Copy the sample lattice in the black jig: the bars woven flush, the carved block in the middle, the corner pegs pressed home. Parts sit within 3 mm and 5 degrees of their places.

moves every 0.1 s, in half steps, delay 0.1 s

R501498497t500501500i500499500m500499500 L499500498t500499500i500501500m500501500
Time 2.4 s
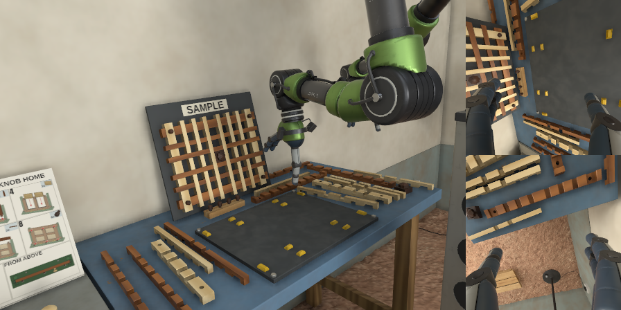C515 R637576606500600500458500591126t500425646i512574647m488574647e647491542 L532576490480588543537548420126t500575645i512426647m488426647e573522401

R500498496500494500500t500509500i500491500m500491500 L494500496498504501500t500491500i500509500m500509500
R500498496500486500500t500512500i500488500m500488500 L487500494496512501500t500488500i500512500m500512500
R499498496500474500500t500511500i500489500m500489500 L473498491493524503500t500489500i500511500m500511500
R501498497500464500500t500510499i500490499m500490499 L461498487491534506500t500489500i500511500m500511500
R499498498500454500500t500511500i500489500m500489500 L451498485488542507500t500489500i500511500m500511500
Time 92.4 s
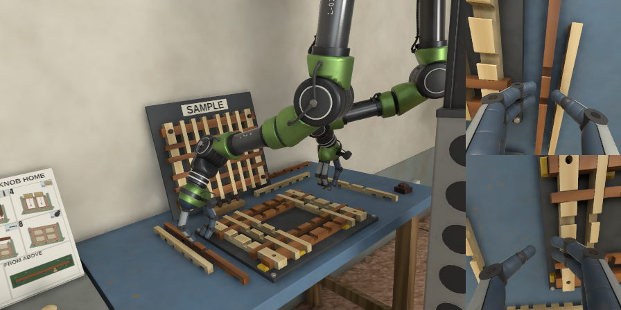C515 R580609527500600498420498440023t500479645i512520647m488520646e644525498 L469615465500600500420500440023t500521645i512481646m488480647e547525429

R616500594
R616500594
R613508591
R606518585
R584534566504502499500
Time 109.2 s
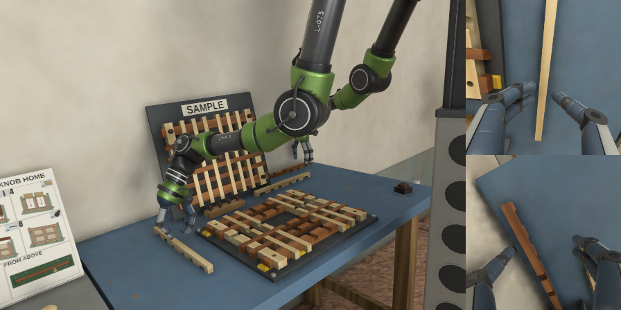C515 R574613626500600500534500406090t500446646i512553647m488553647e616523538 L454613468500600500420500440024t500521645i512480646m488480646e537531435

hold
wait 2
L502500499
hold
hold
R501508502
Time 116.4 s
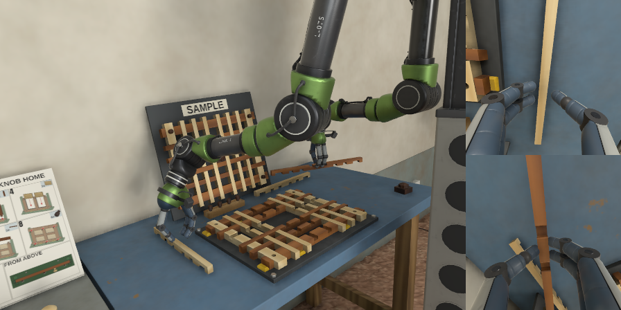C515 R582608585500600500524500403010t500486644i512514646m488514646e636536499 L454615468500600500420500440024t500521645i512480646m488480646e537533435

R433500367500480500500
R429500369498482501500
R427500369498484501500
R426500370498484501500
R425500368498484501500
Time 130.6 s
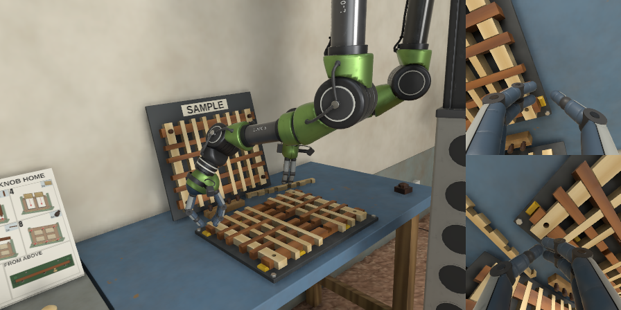C515 R543608544486599501496501400000t500492646i512506646m488505647e629525502 L475608469502600501403502477021t500520645i512481647m488481646e557526422

Rt500511494i500491496m500491496 L502498499
Rt500514492i500488494m500488494
R501498513501496497500t500507496i500495497m500495497
R497500531501488497500t500490501i500512501m500512501
R493500559502478493500t500477502i500521501m500527501
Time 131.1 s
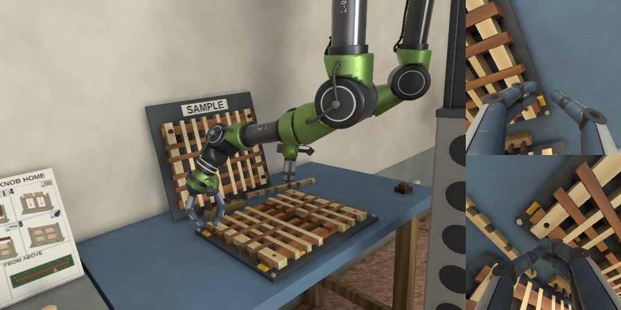C515 R543608544486599501496500400000t500496643i512502645m488502645e629525502 L475607469501600501403501477021t500520645i512481647m488481646e557526422

R489500582503470490500t500471502i500527502m500525501
R486500602502462489500i500522501m500521500
R485500611503458486500i500514500m500512500
R485508615503458486500i500507500
R485520611504458488500
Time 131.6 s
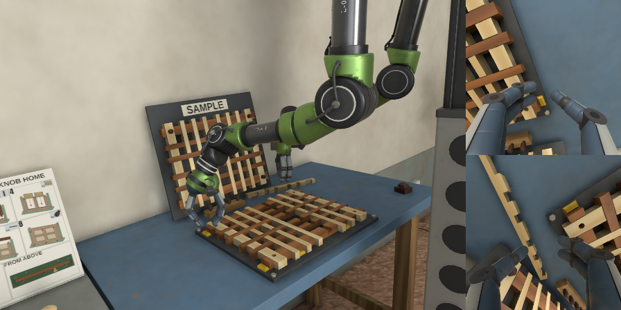C515 R541609562494600499519500402047t500467645i512531646m488531646e621524507 L475607469501600501403501477021t500520645i512481647m488481646e557526422

R488534591503466490500
R494544562504476494500
R499538535
R501524514502494499500
R501508504
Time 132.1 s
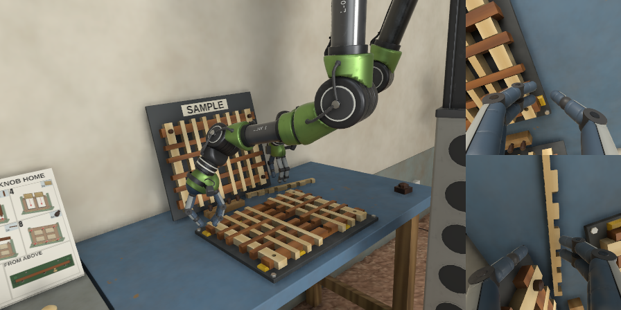C515 R539616577500600500537500407049t500466645i512533647m488533647e610521517 L475607470501600501403501477021t500520645i512481647m488481646e557526422

hold
hold
R503510501
R503522501
R503526501
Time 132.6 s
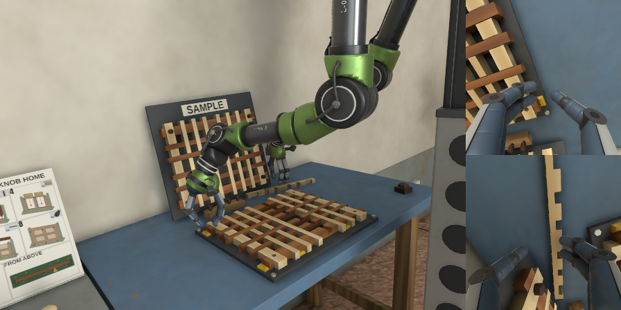C515 R539617577500600500538500407049t500466645i512533647m488533647e609520517 L475607469501600501403501477021t500520645i512481647m488481646e557526422

R502522499
R504516494
R505510491
R508510486
R511510483
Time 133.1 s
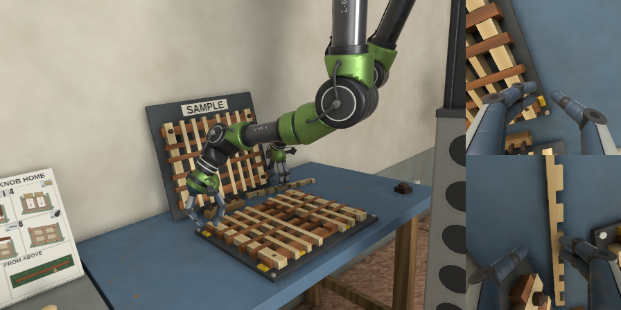C515 R540620577500600500538500407048t500466645i512531646m488531646e607519519 L475607469501600501403501477021t500520645i512481647m488481646e557526422

R512510480m500503501
R511512479i500504501
R512514480m500504501
R509508484i500502501m500502501
R508494486i500500501m500500501
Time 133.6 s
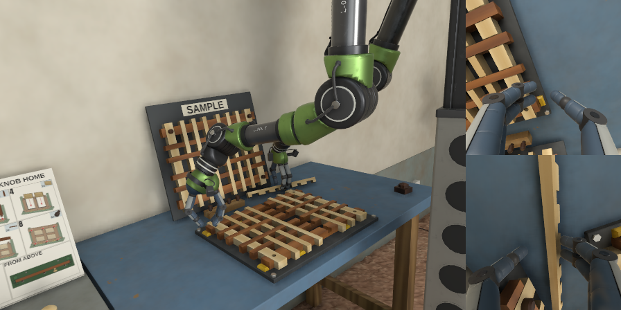C515 R541622573500600500538500407051t500466645i512534647m488534647e609520517 L475607469501600501403501477021t500520645i512481647m488481646e557526422

R506480487i500499500m500499500
R506464489
R505454490
R504462494
hold
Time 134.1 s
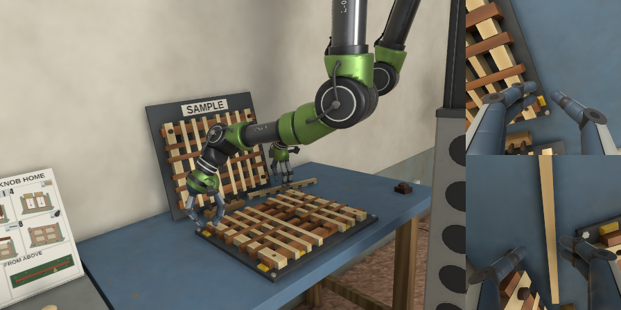C515 R542617571500600500538500407050t500466645i512533647m488533647e613522514 L475607469501600501403501477021t500520645i512481647m488481646e557526422

hold
R502496499
hold
hold
hold
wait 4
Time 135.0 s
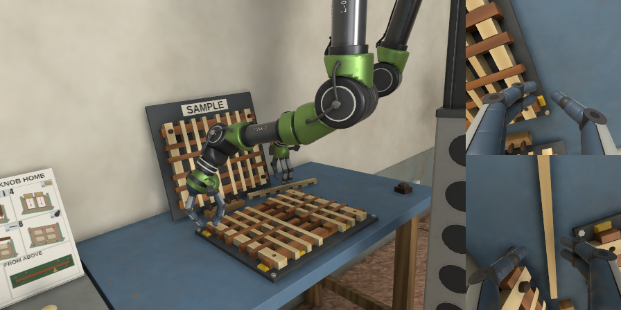C515 R542615571500600500538500407050t500466645i512533647m488533647e615523513 L475607469501600501403501477021t500520645i512481647m488481646e557526422

Rt500508500i500491500m500491500
Rt500512500i500488500m500488500
Rt500512500i500488500m500488500
Rt500504499i500497499m500496499
Rt500502500i500497500m500497500
Rt500503499i500497499m500497499
Rt500509498i500492498m500492498
